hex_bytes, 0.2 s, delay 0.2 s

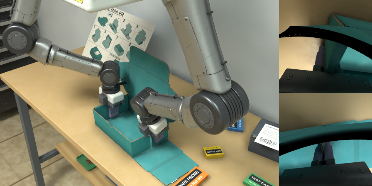R 60 732 885, 24 95 20, 63 0 -78, 3. L -109 747 1052, 0 100 0, 62 0 -79, 10. Base. Camera 773, 0 53 85, 100 0 0

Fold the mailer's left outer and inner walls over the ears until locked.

800800800800800800FFF800800808800800800E7C800800800
